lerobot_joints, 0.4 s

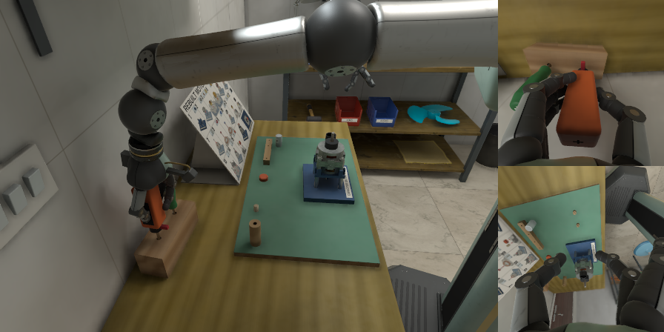R joints 111 47 -110 118 -63 19 -26, 462 -136 1079, -5 30 -95, -99 -17 0, 45, tips 0 -33 145, 23 102 129, 0 30 147, -23 102 129. L joints 96 31 -131 30 -61 34 18, 719 500 1008, 18 1 -98, -15 99 -2, 36, tips 0 28 144, 23 -16 145, 0 -25 147, -23 -24 146. Torso joints 824. Base. Camera 309 858 1459, 36 -73 -58, -91 -41 -4
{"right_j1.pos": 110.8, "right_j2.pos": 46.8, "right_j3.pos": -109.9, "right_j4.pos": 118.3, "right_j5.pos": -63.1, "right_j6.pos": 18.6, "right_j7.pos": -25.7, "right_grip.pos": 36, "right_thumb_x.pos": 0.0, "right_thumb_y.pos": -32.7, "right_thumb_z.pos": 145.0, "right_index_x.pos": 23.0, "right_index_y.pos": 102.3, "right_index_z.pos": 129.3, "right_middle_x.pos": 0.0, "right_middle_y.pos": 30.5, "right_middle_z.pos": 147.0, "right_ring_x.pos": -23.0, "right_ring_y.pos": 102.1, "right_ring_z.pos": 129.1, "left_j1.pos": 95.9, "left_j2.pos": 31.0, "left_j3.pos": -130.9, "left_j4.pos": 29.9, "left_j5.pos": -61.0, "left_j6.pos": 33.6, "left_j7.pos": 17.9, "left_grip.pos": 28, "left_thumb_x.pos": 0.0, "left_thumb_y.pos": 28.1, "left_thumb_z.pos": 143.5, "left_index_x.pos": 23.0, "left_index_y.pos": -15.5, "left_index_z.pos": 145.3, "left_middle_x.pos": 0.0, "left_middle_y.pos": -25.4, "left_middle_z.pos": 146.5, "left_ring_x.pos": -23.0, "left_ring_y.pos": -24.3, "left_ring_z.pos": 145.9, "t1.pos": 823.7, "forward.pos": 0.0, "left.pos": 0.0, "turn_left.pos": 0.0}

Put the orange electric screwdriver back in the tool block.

{"right_j1.pos": 110.8, "right_j2.pos": 46.8, "right_j3.pos": -109.9, "right_j4.pos": 118.1, "right_j5.pos": -63.1, "right_j6.pos": 18.6, "right_j7.pos": -25.8, "right_grip.pos": 36, "right_thumb_x.pos": 0.0, "right_thumb_y.pos": -32.4, "right_thumb_z.pos": 144.9, "right_index_x.pos": 23.0, "right_index_y.pos": 101.4, "right_index_z.pos": 130.0, "right_middle_x.pos": 0.0, "right_middle_y.pos": 30.1, "right_middle_z.pos": 146.9, "right_ring_x.pos": -23.0, "right_ring_y.pos": 101.4, "right_ring_z.pos": 129.9, "left_j1.pos": 95.7, "left_j2.pos": 31.1, "left_j3.pos": -130.8, "left_j4.pos": 30.0, "left_j5.pos": -60.8, "left_j6.pos": 33.3, "left_j7.pos": 17.9, "left_grip.pos": 17, "left_thumb_x.pos": 0.0, "left_thumb_y.pos": -0.2, "left_thumb_z.pos": 131.8, "left_index_x.pos": 23.0, "left_index_y.pos": -4.3, "left_index_z.pos": 141.0, "left_middle_x.pos": 0.0, "left_middle_y.pos": -7.4, "left_middle_z.pos": 140.9, "left_ring_x.pos": -23.0, "left_ring_y.pos": -8.2, "left_ring_z.pos": 141.4, "t1.pos": 823.9, "forward.pos": -0.4, "left.pos": -0.2, "turn_left.pos": 0.0}
